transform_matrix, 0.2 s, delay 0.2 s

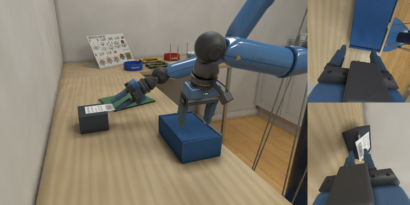R 766 -311 84, 88 -7 -47, 47 -4 88, 30. L 622 57 141, -2 -25 -97, -100 9 0, 76. Base. Camera 972 581 432, -36 -86 -35, -92 39 -1
right matrix: 0.074 0.469 0.880 0.766 0.997 -0.035 -0.065 -0.311 0.000 0.883 -0.470 0.084; gripper: 0.030
left matrix: -0.084 -0.996 -0.017 0.622 -0.966 0.085 -0.245 0.057 0.246 -0.004 -0.969 0.141; gripper: 0.076
base: 0.000 0.000 0.000

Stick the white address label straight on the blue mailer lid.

right matrix: 0.074 0.469 0.880 0.781 0.997 -0.037 -0.064 -0.312 0.002 0.883 -0.470 0.092
left matrix: -0.084 -0.996 -0.018 0.621 -0.966 0.085 -0.246 0.057 0.246 -0.003 -0.969 0.141
